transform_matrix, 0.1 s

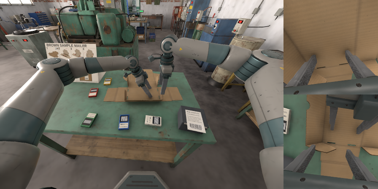R 618 -120 92, -2 0 -100, 100 0 -2, 89. L 660 -51 19, 0 -48 -88, 100 0 0, 84. Base. Head 1 43. Camera 136 1 483, 73 1 -69, 2 -100 0
right matrix: -0.002 1.000 -0.024 0.618 1.000 0.002 0.004 -0.120 0.004 -0.024 -1.000 0.092; gripper: 0.089
left matrix: 0.000 1.000 0.004 0.660 0.880 0.001 -0.476 -0.051 -0.476 0.004 -0.880 0.019; gripper: 0.084
base: 0.000 0.000 0.000
head: 0.016 0.754

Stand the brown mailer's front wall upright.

right matrix: -0.002 1.000 -0.001 0.648 1.000 0.002 0.001 -0.119 0.001 -0.001 -1.000 0.081
left matrix: 0.007 1.000 0.003 0.658 0.883 -0.005 -0.469 -0.052 -0.469 0.006 -0.883 0.011
